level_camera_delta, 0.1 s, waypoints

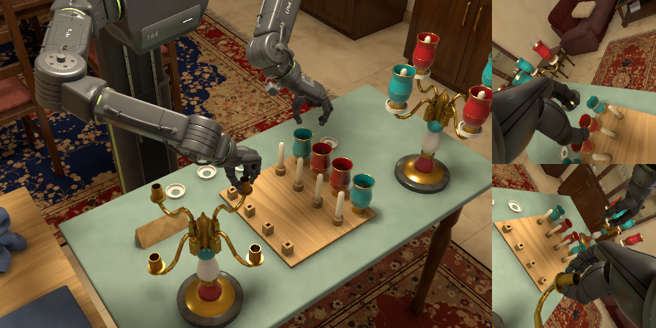R -10 805 838, 15 98 -11, 65 -1 76, 16, tips 12 25 104, 20 52 105, 5 54 105, -9 36 47, -18 35 42. L 144 761 998, 4 100 -1, -100 4 0, 37, tips 12 -14 104, 20 -64 105, 5 -64 105, -8 -34 55, -18 -33 50. Base. Camera 1090, 0 67 74, 100 1 0

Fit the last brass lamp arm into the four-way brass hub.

R500500500499500500501t500499500i500501500m500501500r501499500l501499501 L501500501500501500501t500500500i500501500m500500500r500500500l500500500 B500500500
